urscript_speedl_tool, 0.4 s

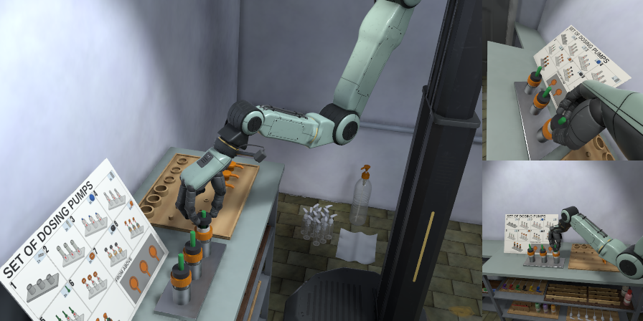R -65 747 1022, 2 100 -5, -89 0 -45, 30, tips 19 30 149, 30 80 151, 8 79 149, -13 52 67. Camera 883, 2 50 87, 100 -4 0

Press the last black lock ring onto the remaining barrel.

speedl(in_tool([-0.003, -0.001, 0.046, 0.00, 0.00, 0.00]), a=5)
rq_move(221)
set_thumb([0.000, 0.000, 0.000])
set_index([0.000, 0.000, 0.000])
set_middle([0.000, 0.000, 0.000])
set_ring([0.000, 0.000, 0.000])
